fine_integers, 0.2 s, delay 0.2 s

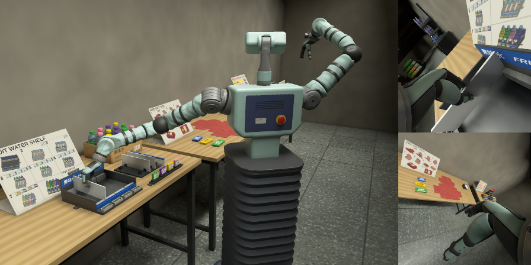R 382 -409 612, 0 0 -100, 100 0 0, 81, tips 13 -10 103, 18 89 104, 3 90 105. L 23 823 74, 1 6 -100, 68 -74 -3, 0, tips 14 -34 105, 17 -46 105, 4 -45 106. Base. Camera -1418 581 759, 94 -18 -30, -19 -98 0
38169,-40888,61177,22197,22221,35,8060,1259,-1036,10329,1783,8899,10428,338,8962,10528,2293,82278,7386,-28821,-11229,-435,0,1378,-3427,10469,1716,-4619,10517,373,-4492,10558,0,0,0

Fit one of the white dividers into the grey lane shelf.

38143,-40870,61189,22206,22230,50,8060,1258,-1031,10331,1785,8896,10429,337,8961,10529,2349,82571,5658,-29179,-11377,61,0,1559,-4994,9799,1673,-3671,10137,329,-3893,10283,-1,-16,-4
